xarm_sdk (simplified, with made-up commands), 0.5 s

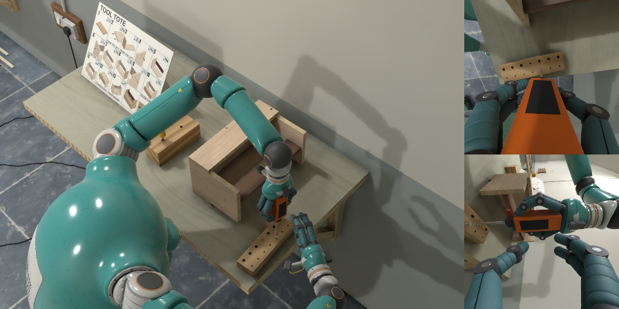R 504 -90 217, -2 100 1, 0 -1 100, 40, tips 0 -29 146, 12 28 147, -12 28 146. L 476 0 176, 1 -1 -100, 94 34 0, 35, tips 0 26 144, 12 -26 146, -12 -26 146. Base. Camera 120 -968 1605, 15 64 -76, 96 -27 -3
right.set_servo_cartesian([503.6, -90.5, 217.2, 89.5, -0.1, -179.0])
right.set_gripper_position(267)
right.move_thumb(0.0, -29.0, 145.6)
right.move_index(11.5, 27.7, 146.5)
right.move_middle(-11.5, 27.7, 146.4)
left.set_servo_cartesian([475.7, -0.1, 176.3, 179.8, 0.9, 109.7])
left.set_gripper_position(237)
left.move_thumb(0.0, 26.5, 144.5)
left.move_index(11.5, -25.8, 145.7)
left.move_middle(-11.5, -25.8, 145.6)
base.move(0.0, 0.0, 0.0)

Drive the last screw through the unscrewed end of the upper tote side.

right.set_servo_cartesian([503.4, -90.6, 217.3, 89.5, -0.1, -179.0])
right.set_gripper_position(268)
right.move_thumb(0.0, -28.8, 145.5)
right.move_index(11.5, 28.7, 146.4)
right.move_middle(-11.5, 27.8, 146.3)
left.set_servo_cartesian([475.7, -0.3, 169.4, 179.8, 1.0, 109.7])
left.set_gripper_position(134)
left.move_thumb(0.0, -9.8, 127.3)
left.move_index(11.5, 3.2, 134.8)
left.move_middle(-11.5, 3.3, 134.6)
